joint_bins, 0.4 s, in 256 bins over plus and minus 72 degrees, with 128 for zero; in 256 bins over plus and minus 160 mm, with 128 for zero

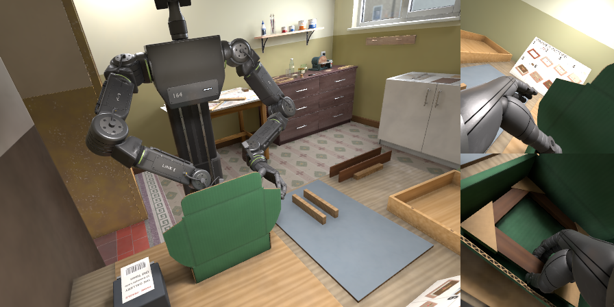R joints 65 22 -123 90 36 -50 99, 410 -72 848, -32 0 -95, 95 5 -32, 14, tips 12 24 104, 20 51 104, 6 52 104, -9 36 47, -18 35 42. L joints 10 36 -60 107 130 53 -12, 483 94 998, 69 -64 -35, -68 -73 0, 81, tips 12 10 103, 18 -88 105, 3 -90 105, -11 -90 102, -24 -87 86. Torso joints 918. Base. Camera 1050 -178 1442, -86 27 -43, 35 93 -13

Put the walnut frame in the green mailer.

127 129 129 128 128 126 131 0 129 130 127 127 127 127 128 127 128 128 128 128 128 128 128 128 128 128 128 128 128 128 255 128 128 128 128 128 128 128 128 128 128 128 128 128 128 128 128 128 128 128
